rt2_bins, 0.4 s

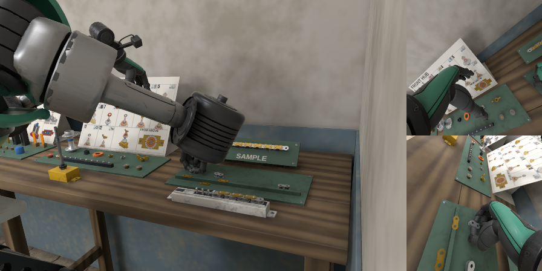R 558 -178 2, 0 0 -100, 32 95 1, 3, tips 17 34 107, 18 59 108, 6 43 74, -10 40 66, -21 39 59. L 589 25 223, 0 0 -100, -100 0 0, 96, tips 15 12 123, 21 -106 124, 4 -106 125, -13 -107 122, -28 -104 102. Base. Camera -210 -598 370, 86 43 -28, 43 -90 -6

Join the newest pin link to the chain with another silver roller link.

0 128 128 131 128 128 128 255 129 133 126 129 125 126 128 128 124 128 128 124 129 128 125 128 128 128 128 128 128 0 128 128 128 128 128 128 128 128 128 128 128 128 128 128 128 128 128 128
